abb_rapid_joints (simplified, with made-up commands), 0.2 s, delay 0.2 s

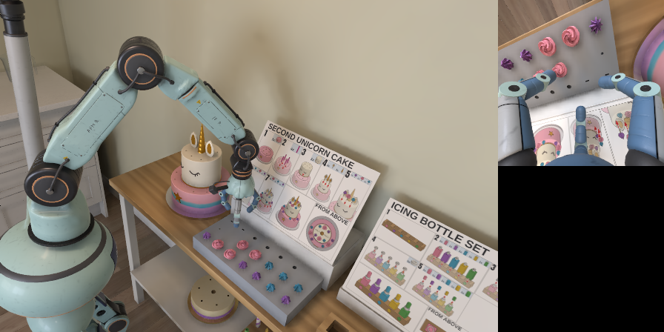R joints 13 28 105 2 43 -74, 473 -105 102, 0 0 -100, 50 86 0, 68, tips 0 -50 147, 32 19 140, -34 19 141. Torso joints 312. Base. Camera 62 -872 845, 41 73 -54, 89 -44 8
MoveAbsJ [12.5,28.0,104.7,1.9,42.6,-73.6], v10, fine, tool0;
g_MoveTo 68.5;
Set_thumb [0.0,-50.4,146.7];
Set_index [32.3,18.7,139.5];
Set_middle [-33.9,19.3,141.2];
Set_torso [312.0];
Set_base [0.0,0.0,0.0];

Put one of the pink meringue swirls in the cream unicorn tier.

MoveAbsJ [17.9,35.7,103.5,2.1,35.9,-89.7], v200, fine, tool0;
g_MoveTo 47.2;
Set_thumb [0.0,-31.7,133.3];
Set_index [27.0,15.5,132.6];
Set_middle [-26.4,15.3,132.9];
Set_base [-0.1,0.2,0.0];
